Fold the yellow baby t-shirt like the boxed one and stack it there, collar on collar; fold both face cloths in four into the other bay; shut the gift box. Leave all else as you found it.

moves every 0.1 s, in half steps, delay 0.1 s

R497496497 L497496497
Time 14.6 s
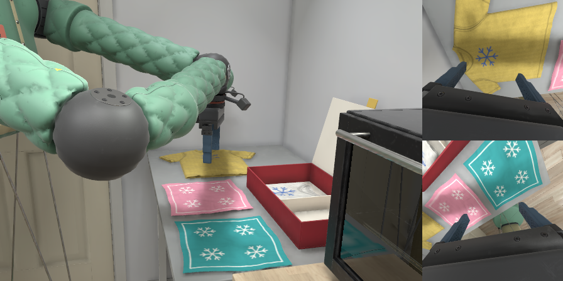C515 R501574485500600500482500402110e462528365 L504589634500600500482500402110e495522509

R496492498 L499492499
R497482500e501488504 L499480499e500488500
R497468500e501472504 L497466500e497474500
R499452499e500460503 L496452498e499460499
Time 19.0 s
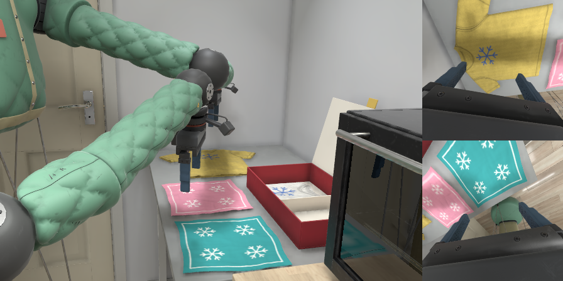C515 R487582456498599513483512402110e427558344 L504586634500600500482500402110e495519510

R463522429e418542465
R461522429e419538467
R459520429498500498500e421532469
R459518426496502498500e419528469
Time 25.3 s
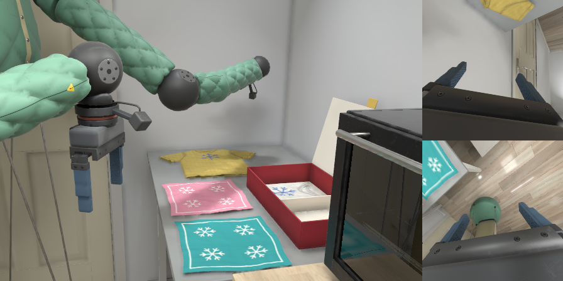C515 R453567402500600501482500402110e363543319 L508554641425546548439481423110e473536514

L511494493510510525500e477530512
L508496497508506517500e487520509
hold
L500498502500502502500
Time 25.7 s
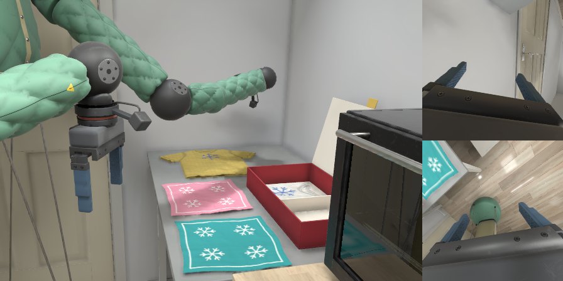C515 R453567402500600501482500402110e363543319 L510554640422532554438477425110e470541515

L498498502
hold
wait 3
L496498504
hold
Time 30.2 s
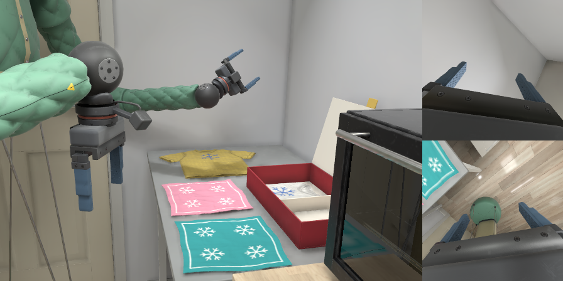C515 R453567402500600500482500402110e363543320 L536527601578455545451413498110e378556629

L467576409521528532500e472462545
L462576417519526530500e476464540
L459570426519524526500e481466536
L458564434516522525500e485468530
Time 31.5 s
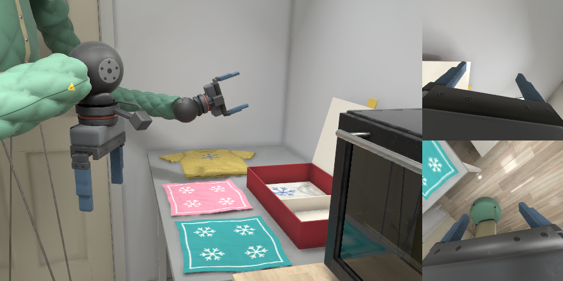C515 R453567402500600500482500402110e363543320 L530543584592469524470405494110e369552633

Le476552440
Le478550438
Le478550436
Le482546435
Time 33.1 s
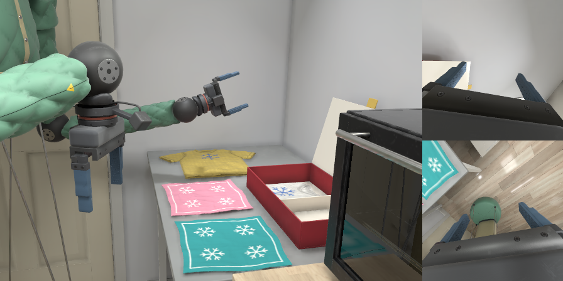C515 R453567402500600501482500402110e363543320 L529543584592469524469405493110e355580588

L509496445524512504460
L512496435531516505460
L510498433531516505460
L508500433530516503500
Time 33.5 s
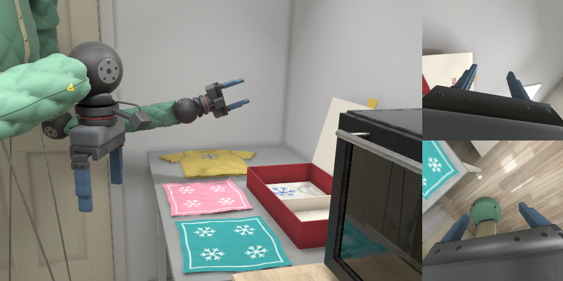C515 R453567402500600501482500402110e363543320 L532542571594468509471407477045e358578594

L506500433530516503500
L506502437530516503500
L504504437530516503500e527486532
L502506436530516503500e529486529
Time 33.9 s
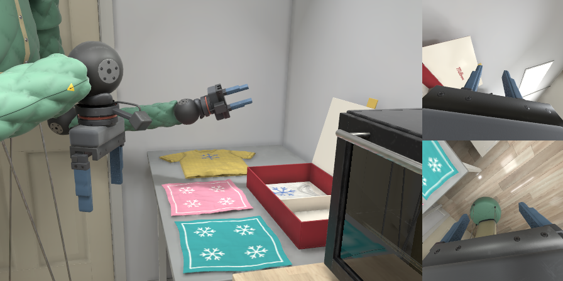C515 R453567402500600501482500402110e363543320 L534543557595471491470413460045e362575601

L500508434532516503500
L498510436532516501500
L498512438530516501500e531484529
L496514440530514501500e540474544
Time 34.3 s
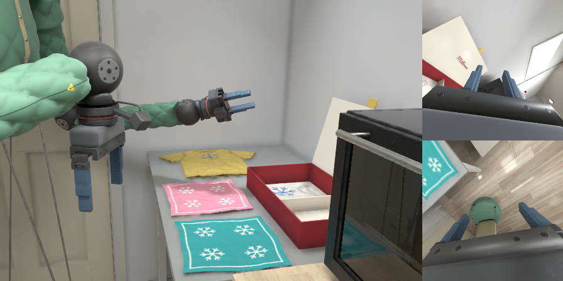C515 R453567402500600500482500402110e363543320 L534546543594476474465424445045e367572606

L496514440530514501500e552462563
L495516442532516501500e561450577
L493518444532516501500e570440580
L491518445532516501500e576434577
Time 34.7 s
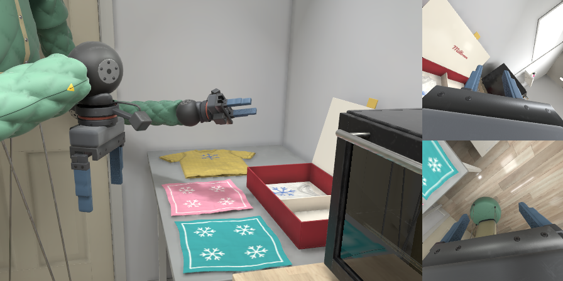C515 R453567402500600500482500402110e363543320 L533550530590484460459438433045e378562621

L489520451528514501500e574436565
L491512471518510500500
hold
hold
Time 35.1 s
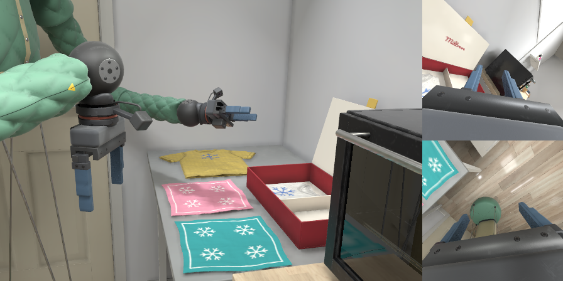C515 R453567402499600500482500402110e363543320 L532553523587491452455448428045e387553630

hold
hold
hold
L500496498
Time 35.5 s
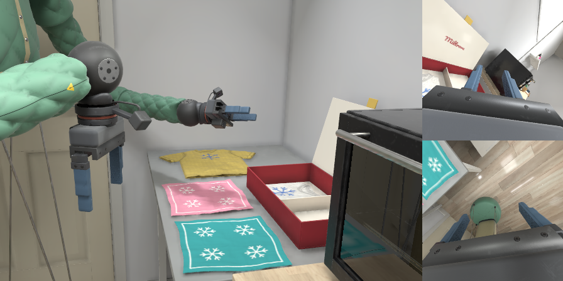C515 R453567402500600500482500402110e363543320 L532553523587491452454448428045e387553630

hold
hold
hold
L498496498
L495496492502502500500
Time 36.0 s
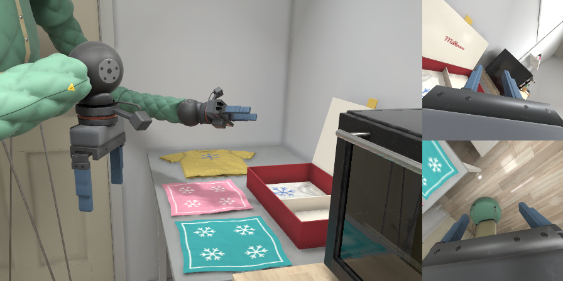C515 R453567402500600500482500402110e363543320 L532553523587491452454448428045e387553630

L493496485504506498500
L490496477508510495500
L485498465511514493500
L482496456517518490500e508516481
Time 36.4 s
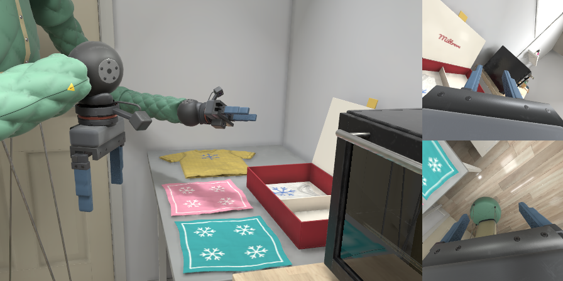C515 R453567402500600500482500402110e363543320 L531553518583491445448453428045e389553630

L477500448521522488500e508518477
L473502442523524488500e512518479
L466508437527526487500e512518475
L462514435531530485500e514520473
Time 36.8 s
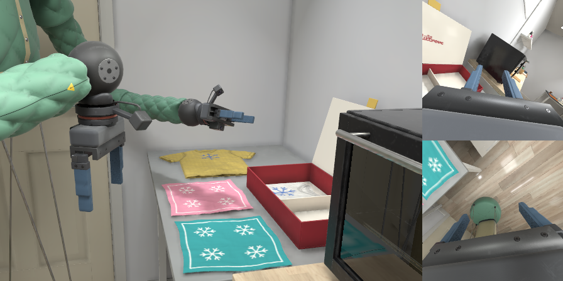C515 R453567402500600500482500402110e363543320 L525554506572494431433470432045e389557626

L462522435537532485500e515520470
L460530433539532486500e515524466
L458538440543532486500e517524466
L457548446547532486500e517524464
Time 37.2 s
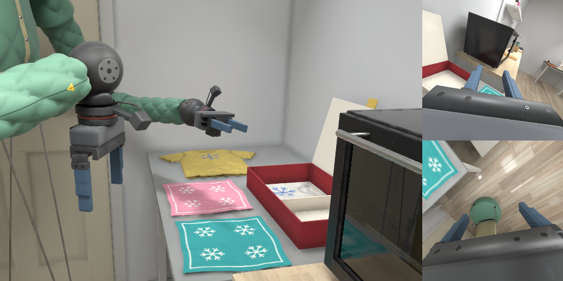C515 R453567402500600500482500402110e363543320 L517561492554510417416497445045e391561620

L460554456549532487500e519522464
L465558467551530489500e521520464
L468566479555528489500e522522460
L475566492555526491500e523520462
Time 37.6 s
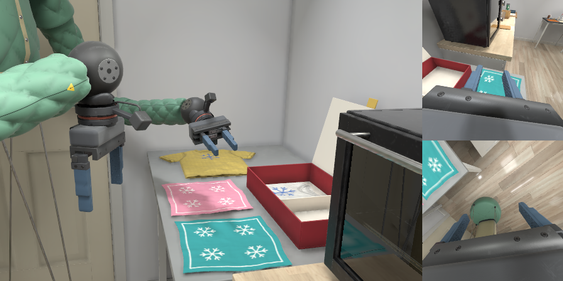C515 R453567402500600500482500402110e363543320 L510574484538538415408522469045e394565613

L480564502558524493500e524520460
L485560515558520495500e522518460
L488558525558516497500e522518458
L493550535556512499500e522516460
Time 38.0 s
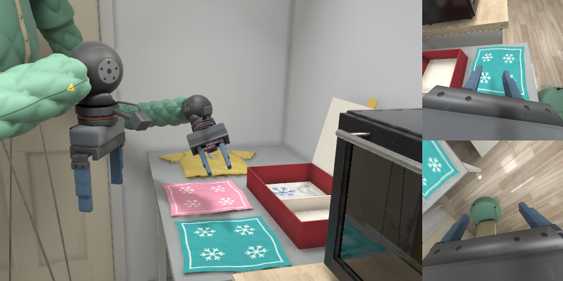C515 R453567402500600501482500402110e363543320 L507588487528569433406534495045e397569605

L496540541554510499500e522516460
L496532547552508501500e522516460
L497524549548504502500e521514462
L498516548546502502500e521512464
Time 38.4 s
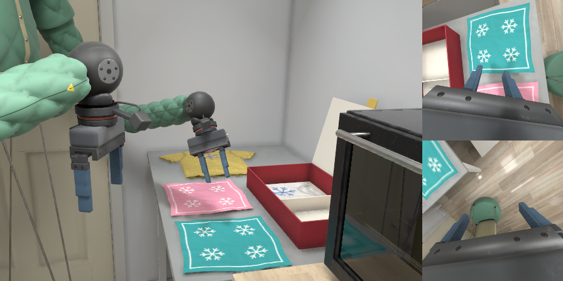C515 R453567402500600501482500402110e363543320 L506596496525589462406532513045e399572598

L498508548543500504500e521510464
L498502544537498505500e519510468
L496498541532496503500e517508472
L495494535528496503500e516508474
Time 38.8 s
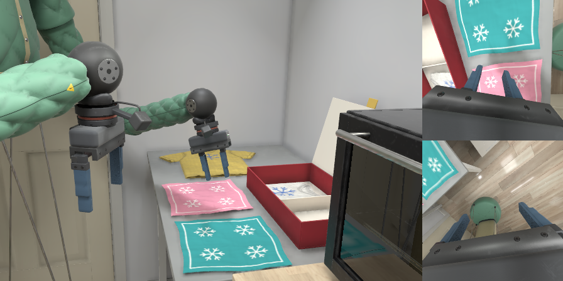C515 R453567402500600501482500402110e363543320 L506597505523597488405525520045e402574593

L497492530524496504500e516506476
L496492526518496502500e514504481
L496494518512498503500e511502487
L495496513508498501500e509502489
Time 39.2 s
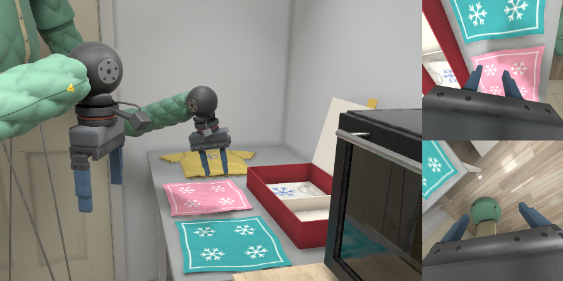C515 R453567402500600501482500402110e363543320 L506596510520598503404519521045e403575590

Le507500491
hold
hold
hold
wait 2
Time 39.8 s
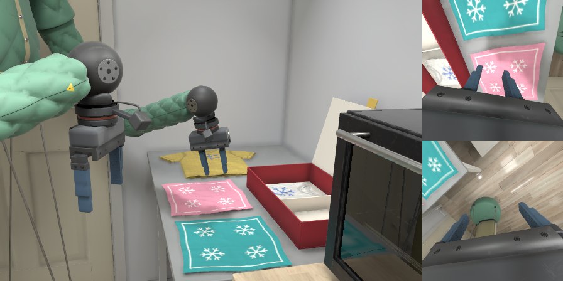C515 R453567402500600501482500402110e363543320 L506596511520598505404519521045e403575589

hold
L498498504
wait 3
B501500503
B502500510
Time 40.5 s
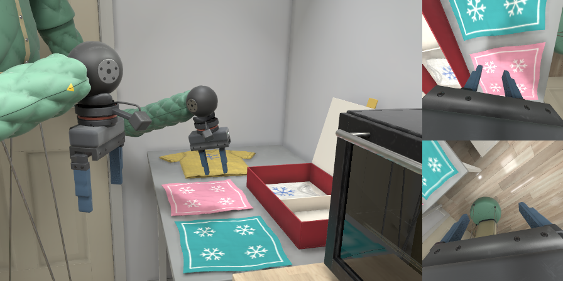C515 R453567402500600501483501402110e364543320 L506596512520598505404519520045e403575590

B504500520
B507500531
B510500541
B512500551
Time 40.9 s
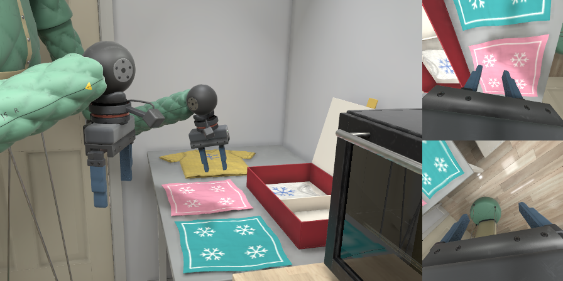C515 R463567412500600501491501400110e381543322 L505596525520598506403519512045e396575594

B513500558
B515500566
B516500571
B517500576
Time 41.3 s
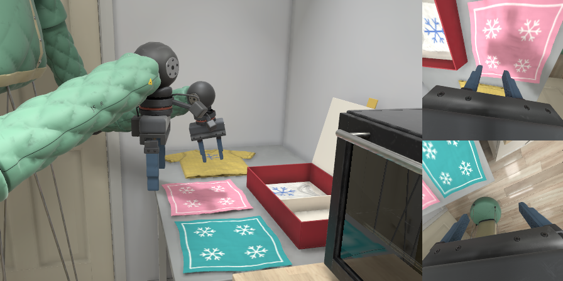C515 R478567432499600500507500400110e417543331 L502596551518598509402519496045e380575602

B518500579
B518501580
B519501582
B519501582
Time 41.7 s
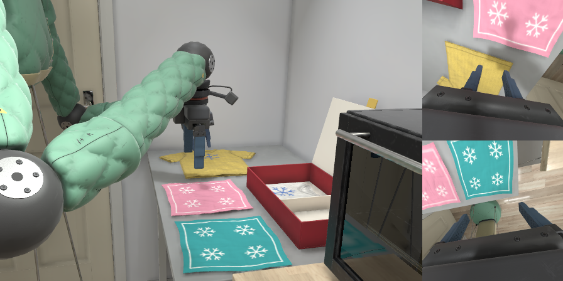C515 R494567464499600500531501405110e459543353 L489596585516598514406519473045e359575607

B517500576
B516500572
B515500567
B514500562
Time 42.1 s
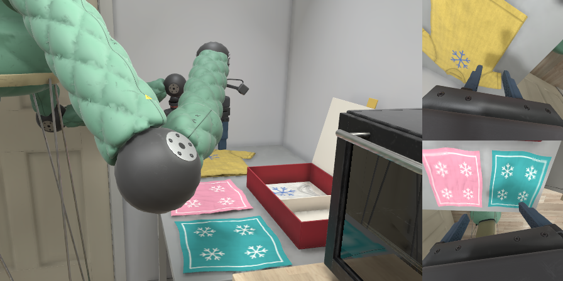C515 R502567498499600500551500414110e491543380 L470596615512598517414519453045e338575607

B512500552
B510500543
B508500535
B505500525
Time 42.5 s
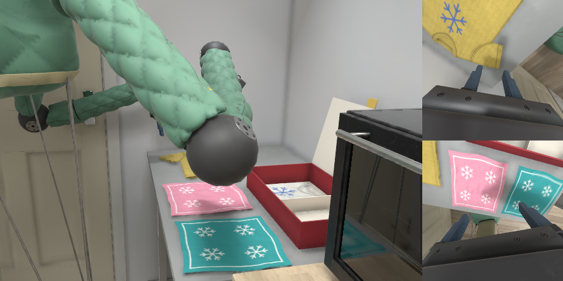C515 R503567521499600500563500423110e508543401 L454596632510598518422519441045e326575605

B503500514
hold
hold
hold
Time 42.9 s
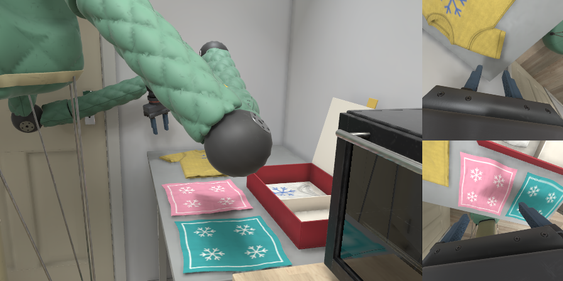C515 R502567527499600500566500425110e511543405 L449596636509598519424519438045e324575604

hold
hold
hold
hold
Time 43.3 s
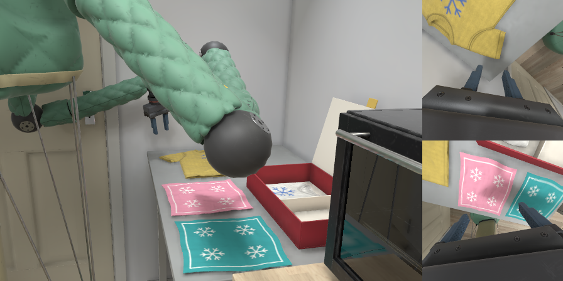C515 R502567527499600500566501425110e511543405 L449596636509598519424519438045e324575604

hold
hold
Le516512479
Le525524454
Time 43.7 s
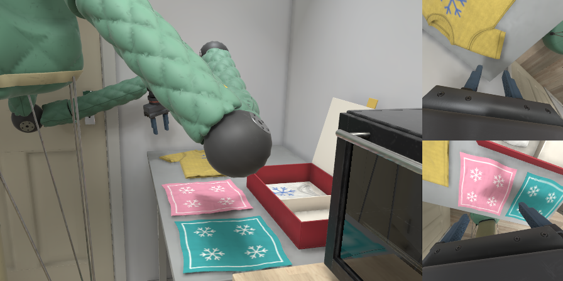C515 R502567526499600500566500425110e510543405 L449596636509598519424519438045e325576602

L499498499e531528440
Le534526440
Le535526438
Le535524441
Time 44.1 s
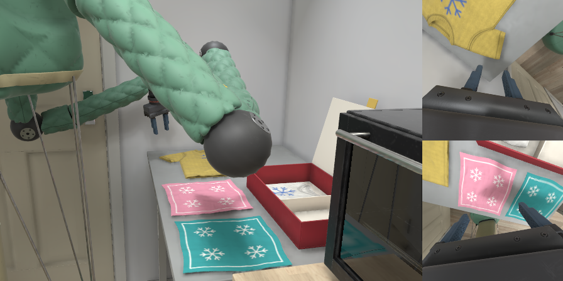C515 R502567526499600500566501425110e510543405 L449596635509598518424519438045e330582589

Le528514460
hold
hold
hold
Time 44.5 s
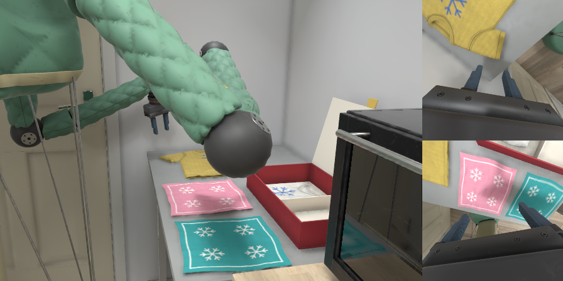C515 R502567526499600500566501425110e510543405 L449596635509598519424519438045e333584583

hold
hold
R501504507500496500460e511496512 L506500503500502500500
R504510516500492500460e522488517 L515502507501504501500
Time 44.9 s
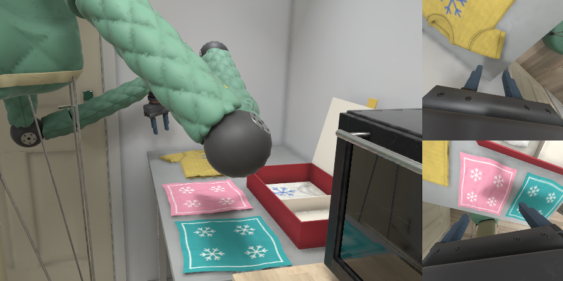C515 R502568527499600500567500426110e511542405 L450596636509598519424519438045e333584584

R508514526500490500460e531482523 L522506512501504504500
R511518531500486500460e522490529 L527508513501506504500
R511522537500484500471e513504534 L534508515503508503500
R511526540501482499500 L535508516503508503500
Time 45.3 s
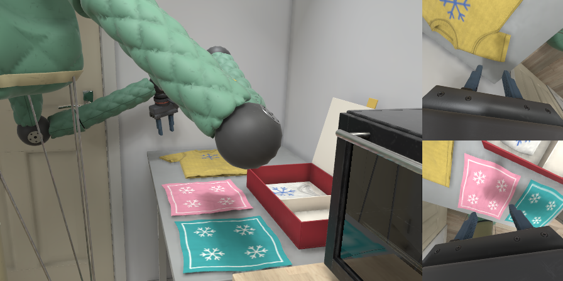C515 R505572533499600500574501432062e516541410 L456598638507598520420517442045e339583588

R515528544501480499500 L541508519501508504500
R516530546500478500500 L543510519503510506500
R517532550500476500500 L548512521503512506500
R517536553501474499500 L552512522503512506500
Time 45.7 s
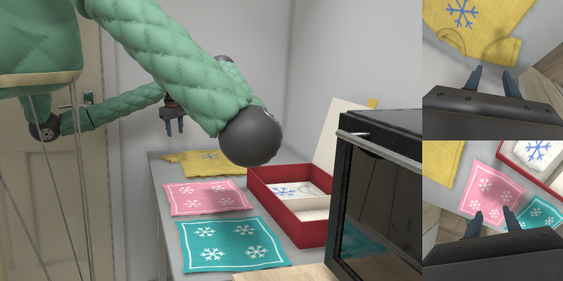C515 R509580543499600499584501445045e517543419 L466601643504598521416515448045e348581594

R520536556501474499500 L553512524503512506500e563486525
R522540557500474500500 L556512524503512506500
R520538558500474500500 L558514522503512506500
R520538558501472499500 L555512525504512507500
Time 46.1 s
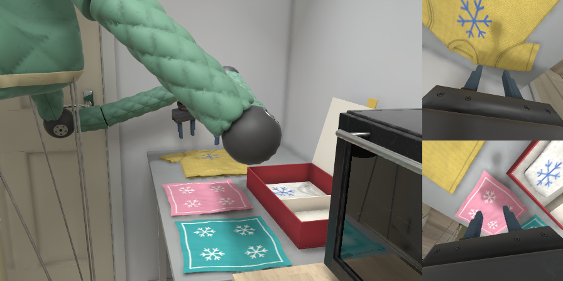C515 R514588555499600499593501463045e519545430 L479604648501597523411511456045e359578599

R520538558501472499500 L555512525504512507500
R520538558501474499500 L555512525503512506500
R519538557501474499500 L556514524503512506500
R520538556501474499500 L555512522504512504500
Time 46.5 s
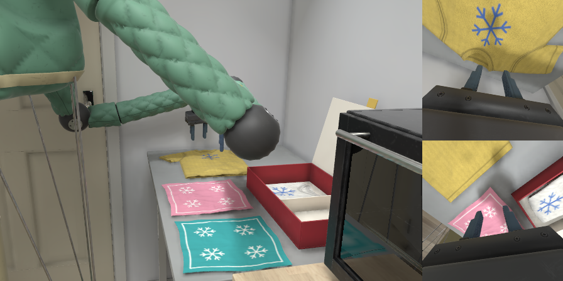C515 R519598568500600500598500482045e520546442 L491608653498597525407507465045e371573605

R520536553500474500500 L552510522504512504500
R517534553500476500500 L549510522503512506500e566472511
R516532548501478499500 L546510519503510506500
R515528544501478499500 L542510518504508504500
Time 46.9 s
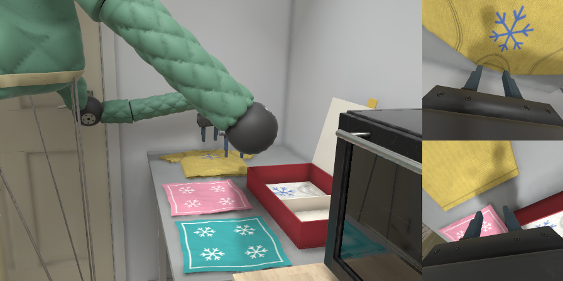C515 R524606579499600500600501500045e521546453 L503611658495596527404503473045e383568608

R515526541501480499500 L539508518503508503500
R512522538501484499500e488510551 L534506515501508504500
R509520533501486499500e486512546 L529504513503508503500
R505516526500488500500 L524504510501506501500
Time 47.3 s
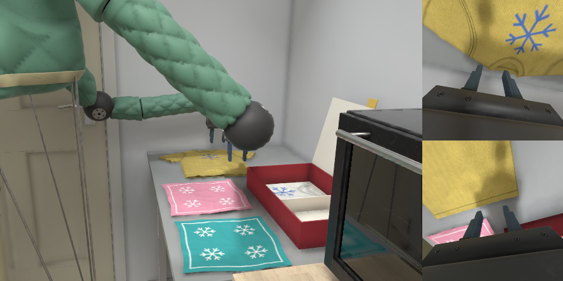C515 R527612588500600500599500514045e519547461 L511613662494595530402501478045e392563610

R507510519499490499500 L517502509501504501500
R505506514501492499500 L514500506501504501500
R500504508501496499500
hold
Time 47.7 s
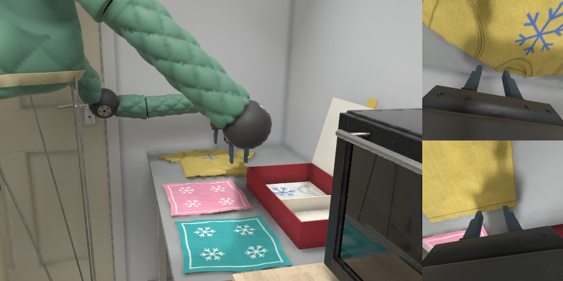C515 R528614591500600500598500519045e519547465 L514614663494595531402499481045e395561611

hold
hold
hold
hold
R497502500 L499504501
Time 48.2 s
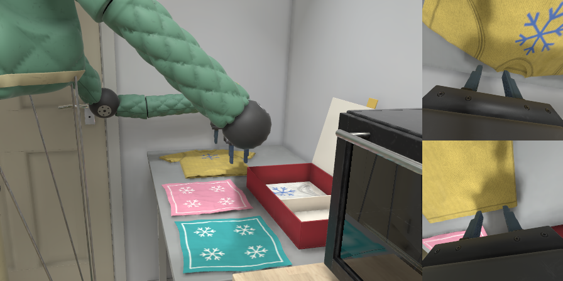C515 R528614591500600500598500519045e519547465 L514614663494595531402500481045e395561611

R499510501 L499510501
R499518501 L497516503
R500522500 L497520503
R500526500 L499522504
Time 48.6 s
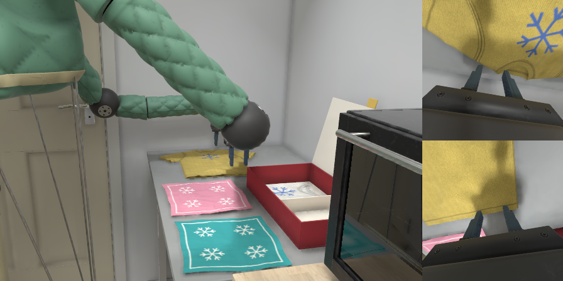C515 R529619591500600500598500519045e518548465 L514619664494595531402500481045e396561610

R500526500 L499524504
R499524501 L499524504
R500522503 L499522501
R500518503 L499516501
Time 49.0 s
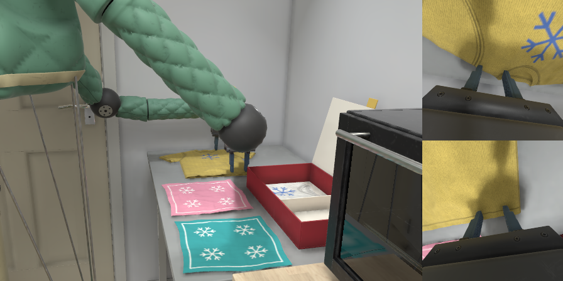C515 R529625591500600500598500519045e517550466 L515624664494595530402499481045e397561610

R499510501 L499510501
R497504500
L496504501
hold
